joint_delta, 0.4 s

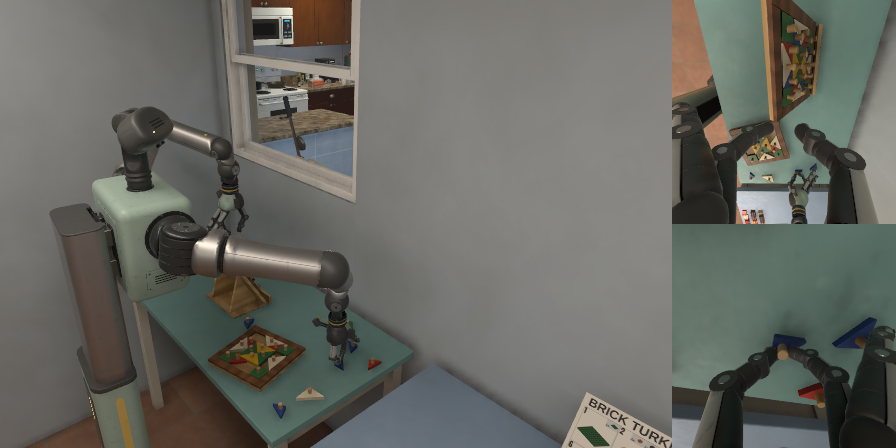R joints 80 37 -118 87 -51 -9 113, 536 -239 33, 8 3 -100, 89 45 8, 10, tips 0 -16 145, 23 97 134, 0 12 147, -23 97 134. L joints 131 53 -124 129 -75 19 -18, 419 262 344, 0 0 -100, 100 0 0, 23, tips 0 22 145, 23 -98 133, 0 -19 146, -23 -101 131. Torso joints 815. Base. Camera -247 -1268 1091, 54 73 -41, 80 -59 1

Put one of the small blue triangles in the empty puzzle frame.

R521513512537472496519490t500503499i500500500m500495498r500500500 L500500500501500500500501t500500500i500496496m500500500r500498499 B500500500
